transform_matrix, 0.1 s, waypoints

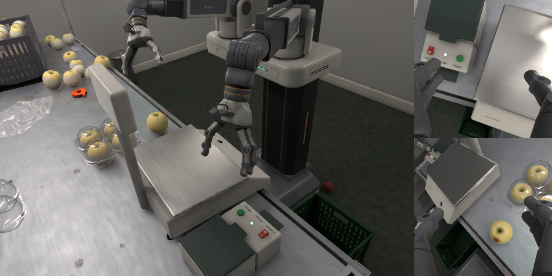R 607 25 267, 37 67 -65, 70 -66 -28, 110, tips 0 -64 147, 12 63 147, -12 63 147. L 638 517 195, 39 16 -91, 21 -97 -8, 113, tips 0 66 145, 12 -64 147, -12 -64 147. Camera 962 968 681, -42 -68 -60, -81 58 -8
right matrix: 0.612 0.700 0.367 0.607 0.350 -0.657 0.668 0.025 0.709 -0.280 -0.647 0.267; gripper: 0.110; thumb: 0.000 -0.064 0.147; index: 0.012 0.063 0.147; middle: -0.012 0.063 0.147
left matrix: 0.896 0.213 0.390 0.638 0.163 -0.974 0.156 0.517 0.413 -0.076 -0.908 0.195; gripper: 0.113; thumb: 0.000 0.066 0.145; index: 0.012 -0.064 0.147; middle: -0.012 -0.064 0.147

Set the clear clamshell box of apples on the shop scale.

right matrix: 0.711 0.593 0.379 0.642 0.245 -0.714 0.656 0.003 0.659 -0.373 -0.653 0.246; gripper: 0.113; thumb: 0.000 -0.066 0.145; index: 0.012 0.065 0.146; middle: -0.012 0.065 0.146
left matrix: 0.899 0.176 0.401 0.660 0.189 -0.982 0.008 0.437 0.395 0.069 -0.916 0.196; gripper: 0.114; index: 0.012 -0.065 0.147; middle: -0.012 -0.065 0.147
